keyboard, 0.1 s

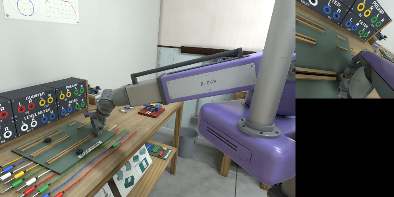R -217 453 798, 0 100 0, -56 0 83, 0, tips 17 33 104, 19 60 104, 7 36 86, -8 31 78, -18 32 70. Base. Camera 466, 2 32 95, 100 -5 0

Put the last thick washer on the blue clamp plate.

> r5 index 0 -1 0
